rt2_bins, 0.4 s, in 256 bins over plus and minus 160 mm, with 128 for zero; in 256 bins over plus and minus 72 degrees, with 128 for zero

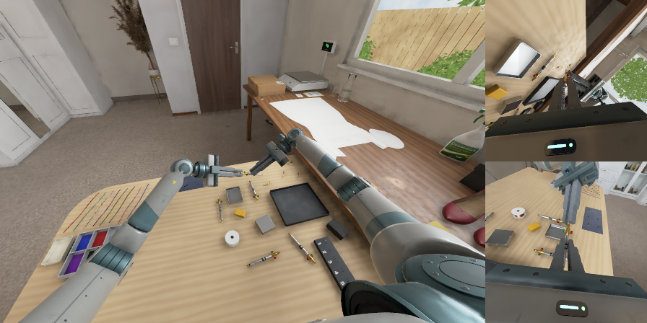R 651 -239 95, -9 83 -55, 99 11 0, 9. L 643 -167 115, 9 -89 -45, 77 -22 60, 7. Base. Head -17 41. Camera 136 -27 655, 71 -22 -66, -29 -96 0

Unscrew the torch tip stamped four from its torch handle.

0 128 128 128 128 128 128 255 128 128 128 128 125 126 177 128 128 128 128 128
